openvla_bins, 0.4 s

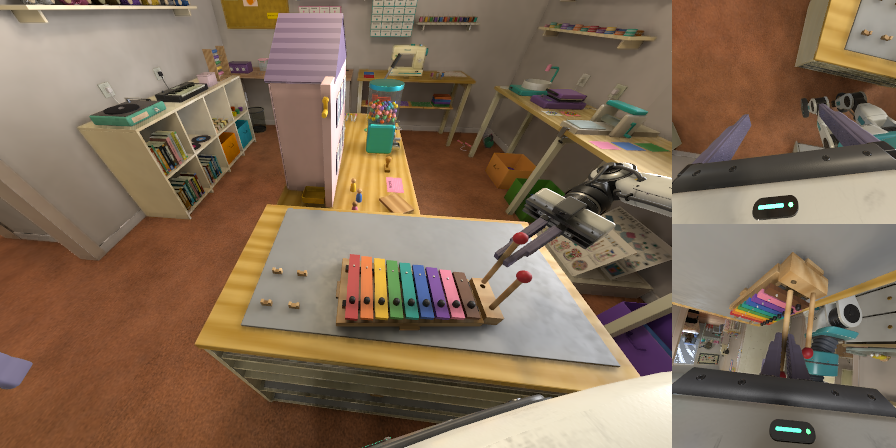R 358 70 473, -80 60 7, 42 63 -65, 10. L -416 171 227, 0 72 70, 97 -17 17, 128. Base. Head -14 44. Camera 540, 0 -72 -69

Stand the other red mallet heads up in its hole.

133 131 132 127 127 132 0 128 128 128 128 128 128 255 128 128 128 128 128
